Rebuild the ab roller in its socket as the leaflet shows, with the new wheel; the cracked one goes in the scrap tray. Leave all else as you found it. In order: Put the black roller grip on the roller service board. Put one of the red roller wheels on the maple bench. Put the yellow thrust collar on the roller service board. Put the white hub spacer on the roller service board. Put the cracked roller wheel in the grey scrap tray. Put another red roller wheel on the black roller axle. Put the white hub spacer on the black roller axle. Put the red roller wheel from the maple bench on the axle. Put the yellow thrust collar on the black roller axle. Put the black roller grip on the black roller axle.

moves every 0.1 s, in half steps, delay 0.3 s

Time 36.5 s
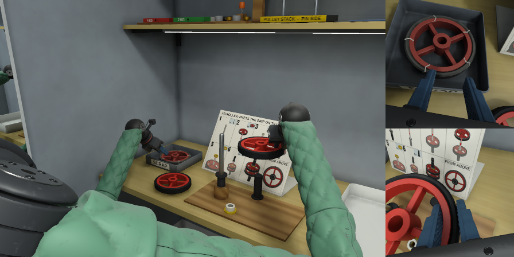C518 R571601522505569572600500494021e559611365 L461646610549571550571500430041e402661472

R433480522 L503524429500508498500
R452490516 L501520451
R477498506 L500512478
hold
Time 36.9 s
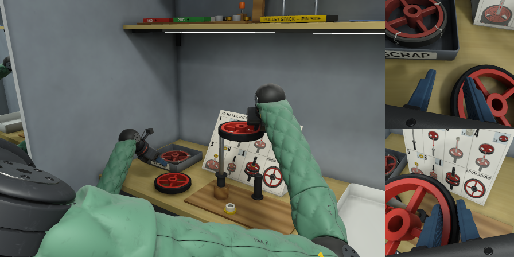C518 R554590528505569572600500494021e557607374 L461650589554570547565501424041e399670456

R498500498 L500500498
hold
R496498501
R489498518
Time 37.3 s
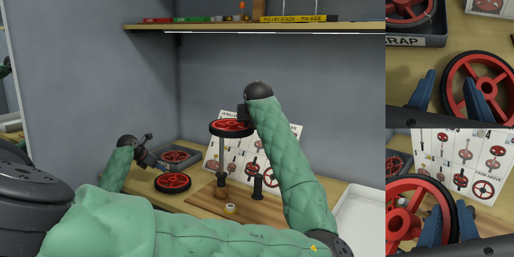C518 R548588530505570572600500494021e555607378 L462652583555570546563500423041e398672450

R479500537
R470504553500500502500
R469506557
R475512550e468498555
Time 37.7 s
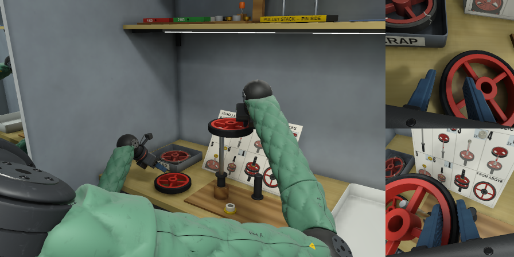C518 R548588532504569572600500494021e555606379 L462652583555570546563500423041e398672450

R481518535
R489526516
R496524501
R499526496
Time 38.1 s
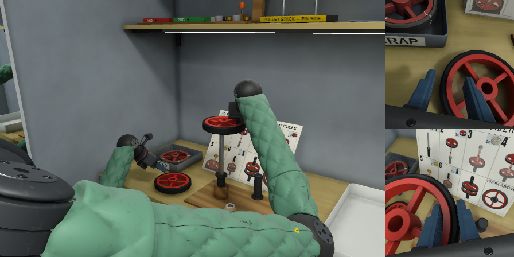C518 R542591544504570571600501494021e550605389 L462652583555570545563500422041e398672450

R501528496
R500538498
R498550498
R499566496
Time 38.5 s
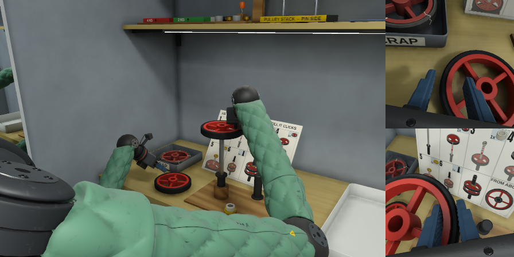C518 R541596546504570572600500494021e548608390 L462652583556570546563500422041e398672450

R499580496
R499588496
R499588496
R501586496
